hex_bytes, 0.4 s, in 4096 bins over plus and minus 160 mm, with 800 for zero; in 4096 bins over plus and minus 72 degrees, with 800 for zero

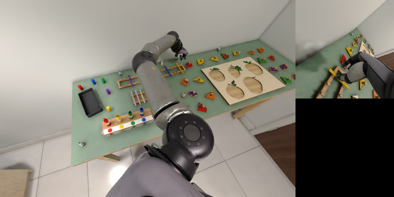R 212 516 627, -1 100 4, 95 0 32, 11, tips 13 23 105, 13 56 105, 6 37 62, -8 34 55. Base. Head -48 58. Camera 579, 0 85 52, 100 0 0

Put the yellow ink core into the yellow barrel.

8487F88908008007F4DD88008008008007EC800800800800800800800800800800800800
